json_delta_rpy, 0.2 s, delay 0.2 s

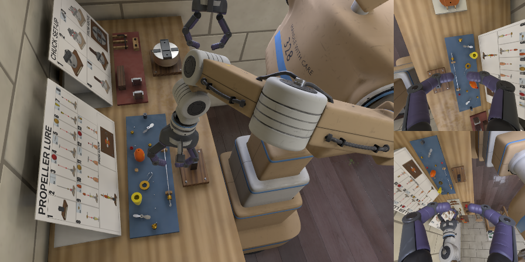R 316 -130 371, 12 48 -87, -97 24 0, 30, tips 0 -24 130, 0 23 131. L 455 146 235, 21 17 -96, 97 -17 18, 21, tips 0 21 130, 0 -17 130. Base. Camera 507 486 944, -17 -52 -84, -98 20 8

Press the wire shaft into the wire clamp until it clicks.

{"left": {"position": {"x": 0.5, "y": 2.2, "z": -1.9}, "rotation": {"roll": 0.0, "pitch": -0.3, "yaw": 1.2}, "grip": 0.15, "thumb": {"thumb_x": 0.0, "thumb_y": 1.1, "thumb_z": 2.0}, "index": {"index_x": 0.0, "index_y": -7.4, "index_z": 3.5}}}
